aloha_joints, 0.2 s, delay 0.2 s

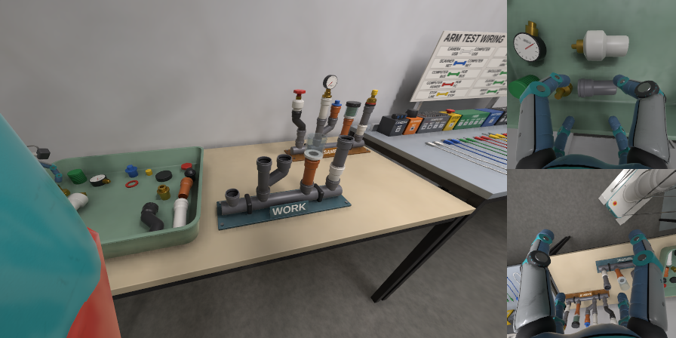R joints 109 40 -81 78 -67 94 151, 486 -99 465, 0 0 -100, 0 100 0, 126, tips 0 -73 123, 72 0 123, 0 72 123, -72 0 123. L joints -36 41 54 74 54 -84 40, -10 767 89, 5 7 -100, 18 -98 -6, 83, tips 0 48 123, 48 0 123, 0 -48 123, -48 0 123. Torso joints 524. Base. Head 43 33. Camera 141 61 397, 61 57 -55, 68 -73 0
[-0.633, 0.716, 0.946, 1.291, 0.939, -1.462, 0.690, 0.66, 0.000, 0.048, 0.123, 0.048, 0.000, 0.123, 0.000, -0.048, 0.123, -0.048, 0.000, 0.123, 1.901, 0.703, -1.422, 1.368, -1.168, 1.635, 2.630, 1.00, 0.000, -0.073, 0.123, 0.072, 0.000, 0.123, 0.000, 0.072, 0.123, -0.072, 0.000, 0.123, 0.524, 0.000, 0.000, 0.000, 0.749, 0.579]

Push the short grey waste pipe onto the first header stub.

[-0.565, 0.699, 0.901, 1.141, 0.900, -1.355, 0.635, 0.51, 0.000, 0.039, 0.123, 0.035, 0.000, 0.122, 0.000, -0.036, 0.122, -0.036, 0.000, 0.122, 1.901, 0.703, -1.422, 1.368, -1.168, 1.635, 2.630, 1.00, 0.000, -0.073, 0.123, 0.072, 0.000, 0.123, 0.000, 0.072, 0.123, -0.072, 0.000, 0.123, 0.524, 0.000, 0.000, 0.001, 0.749, 0.579]
